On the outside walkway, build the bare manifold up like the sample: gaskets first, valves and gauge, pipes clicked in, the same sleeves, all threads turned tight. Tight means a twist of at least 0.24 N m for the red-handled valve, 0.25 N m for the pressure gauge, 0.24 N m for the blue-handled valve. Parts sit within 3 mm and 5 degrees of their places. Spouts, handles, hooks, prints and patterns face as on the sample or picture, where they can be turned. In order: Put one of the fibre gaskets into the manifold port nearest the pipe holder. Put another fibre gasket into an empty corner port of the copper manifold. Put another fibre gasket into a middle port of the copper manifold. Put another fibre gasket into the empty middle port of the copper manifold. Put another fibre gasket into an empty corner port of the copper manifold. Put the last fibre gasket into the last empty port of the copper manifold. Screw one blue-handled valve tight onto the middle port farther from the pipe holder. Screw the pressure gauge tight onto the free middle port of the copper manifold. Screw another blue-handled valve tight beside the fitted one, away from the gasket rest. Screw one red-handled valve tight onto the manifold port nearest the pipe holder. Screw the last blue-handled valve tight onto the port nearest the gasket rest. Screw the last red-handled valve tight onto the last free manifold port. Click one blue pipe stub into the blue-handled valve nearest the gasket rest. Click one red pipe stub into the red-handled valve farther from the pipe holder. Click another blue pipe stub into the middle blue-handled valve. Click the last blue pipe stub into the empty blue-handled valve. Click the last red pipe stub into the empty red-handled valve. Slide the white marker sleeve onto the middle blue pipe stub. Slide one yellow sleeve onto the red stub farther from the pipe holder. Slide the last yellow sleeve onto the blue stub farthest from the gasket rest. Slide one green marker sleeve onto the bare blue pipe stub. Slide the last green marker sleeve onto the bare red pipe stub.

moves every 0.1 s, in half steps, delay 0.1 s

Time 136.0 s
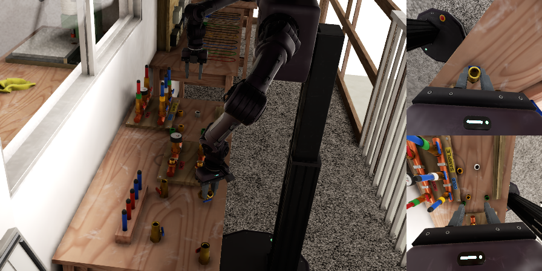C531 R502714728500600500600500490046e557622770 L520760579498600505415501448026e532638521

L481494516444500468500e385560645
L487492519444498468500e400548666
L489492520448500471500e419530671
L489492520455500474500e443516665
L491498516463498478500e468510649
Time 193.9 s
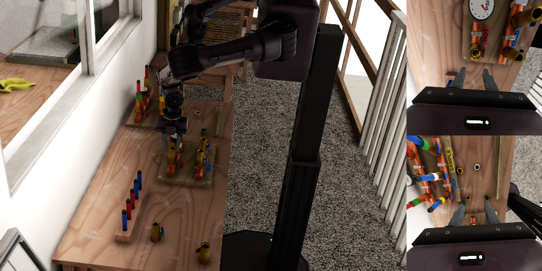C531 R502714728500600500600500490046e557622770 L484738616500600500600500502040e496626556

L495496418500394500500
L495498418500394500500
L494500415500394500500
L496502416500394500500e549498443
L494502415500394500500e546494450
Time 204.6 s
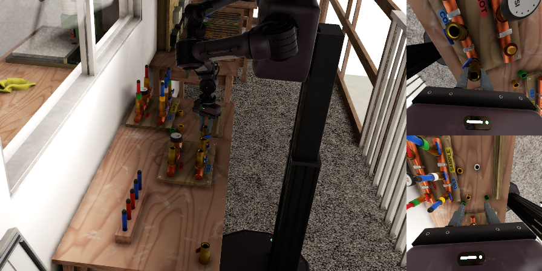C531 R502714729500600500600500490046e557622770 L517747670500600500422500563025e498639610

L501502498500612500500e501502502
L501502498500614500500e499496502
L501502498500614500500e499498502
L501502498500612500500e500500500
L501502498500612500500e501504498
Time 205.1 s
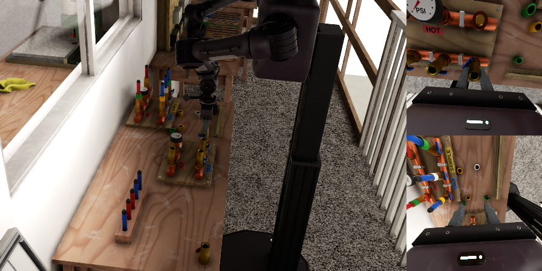C531 R502714729500600500600500490046e557622770 L517747670500600500517500599025e498639610

L501502498500612500500e500500500
L500502500502612501500e501498504
L500502500500612500500e501500498
L500502500500612500500e501504498
L500502500500614500500e501502498
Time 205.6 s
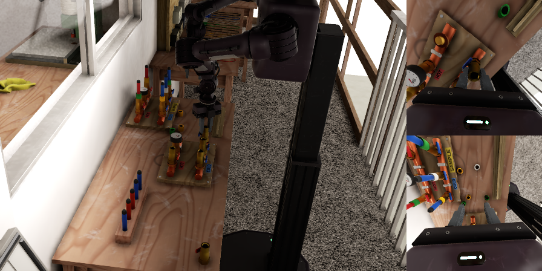C531 R502714729500600500600500490046e557622770 L517748669500600500594500534025e498639610

L500502500500612500500e501502498
L502502501500612500500e499496502
L502502501500612500500e499496502
L502502501500612500500e501502498
L502502499500612500500
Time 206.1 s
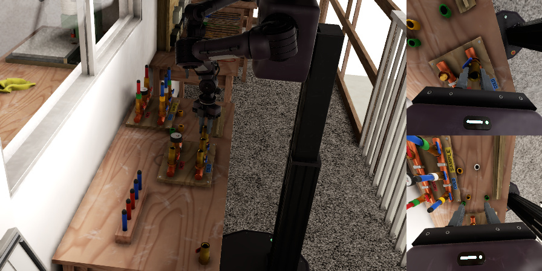C531 R502714729500600500600500490046e557622770 L517748670500600500575500434025e498639610

L502502499500606500500
L502502499500566500500e500482515
L502502499500522500500
hold
hold
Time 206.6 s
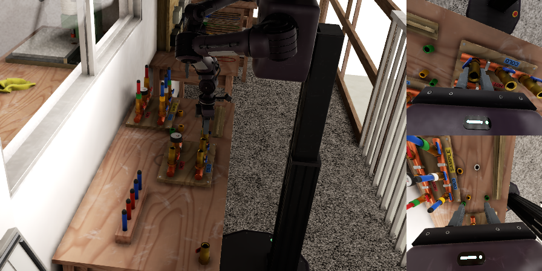C531 R502714729500600500600500490046e557622770 L517748670500600500513500401025e497635613

L502504499500500500512
hold
hold
hold
hold
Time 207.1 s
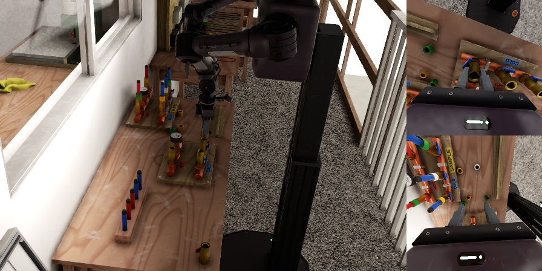C531 R502714729500600500600500490046e557622770 L517748670500600500513500401028e497635613

hold
L502498499500492500500
L502498499500452500500
L502498499500410500500
L501500496500392500500
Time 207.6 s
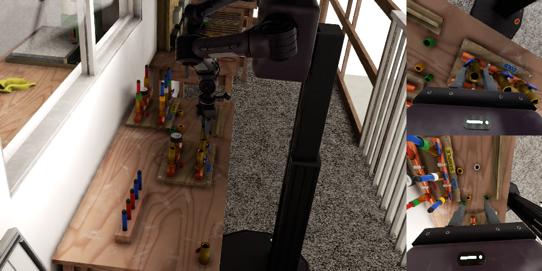C531 R502714729500600500600500490046e557622770 L517748670500600500537500407037e498637612

L501500496500390500500
L503500497500390500500
L502500499500392500500
L501502498500390500500
L502502499500390500500
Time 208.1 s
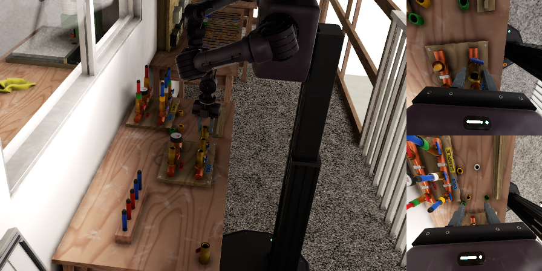C531 R502714729500600500600500490046e557622770 L517748670501600500599499484037e500648605

L502500499499390502500
L502500499499390502500
L501500498500390500500
L501500496500390500500e509516490
L501502498499388502500e500500500
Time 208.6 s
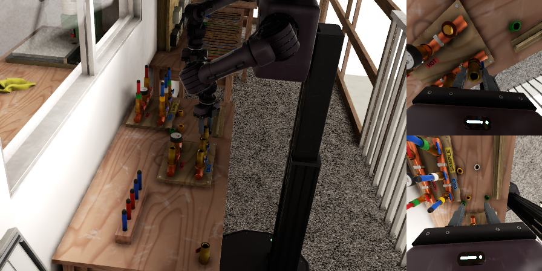C531 R502714729500600500600500490046e557622770 L517748670501600500563500578037e504657601

L502502499499388502500e500500500
L502500499500390500500e500502500
L502498499500390500500e498496501
L501500498500390500500e495492503
L502500499500390500500e500500500
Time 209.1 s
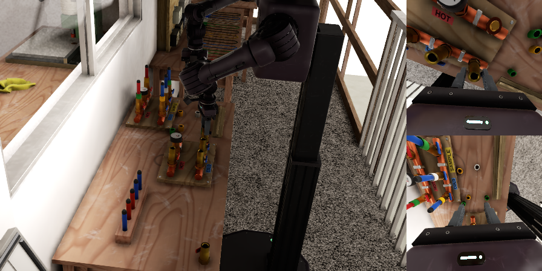C531 R502714729500600500600500490046e557622770 L517748670500600500464500593037e504657601

L502500499500390500500e502502501
L502500499500390500500e499498502
L501500498499388502500e500500500
L501500498500390500500e500500500
L502500499500390500500e499498502
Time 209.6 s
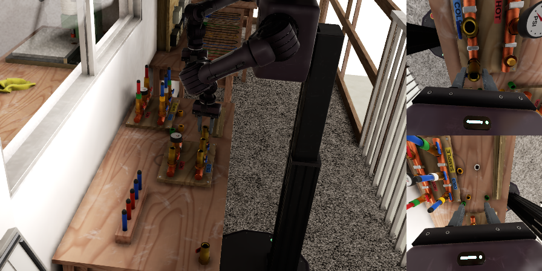C531 R502714729500600500600500490046e557622770 L517748670500600500401500516037e504657601

L501500496500396500463e500500500
L503500497500436500500
L502500499500478500500
hold
hold
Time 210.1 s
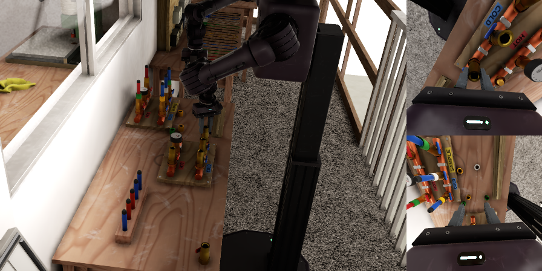C531 R502714729500600500600500490046e557622770 L517748670500600500410500457025e504658601

hold
L501502498500508500500
L501502498500546500500
L501502498500588500500
L501502498500608500500e481464516
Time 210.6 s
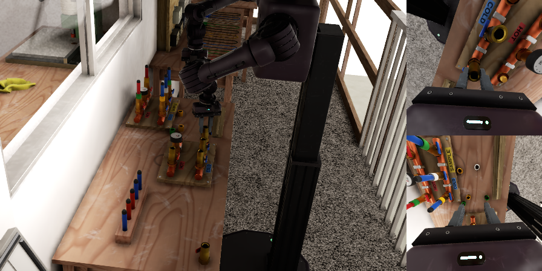C531 R502714729500600500600500490046e557622770 L517748670500600500402500480025e504657601

L501502498500610500500
L501502498500610500500
L501502498500612500500
L501502498500610500500e488458522
L501502498500610500500
